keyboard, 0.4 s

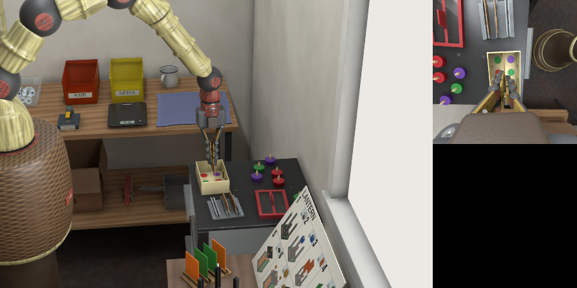R -17 1160 1961, 2 100 -10, -99 0 -16, 1. Camera 1255, 0 49 87, 100 0 0

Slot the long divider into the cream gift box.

> f10 w1 x1
